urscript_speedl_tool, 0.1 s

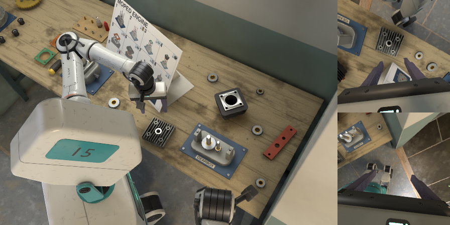R 20 911 171, 0 100 0, 35 0 -93, 128. L -179 1114 669, 1 100 7, -100 1 1, 76. Base. Camera 1202, -9 86 50, 99 11 0

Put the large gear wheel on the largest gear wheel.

speedl(in_tool([0.000, 0.000, 0.000, 0.00, 0.00, 0.00]), a=5) # right
rq_move(0) # right
speedl(in_tool([-0.061, 0.122, 0.036, 0.00, 0.18, 0.70]), a=5) # left
rq_move(103) # left
set_base([0.000, 0.000, 0.00])
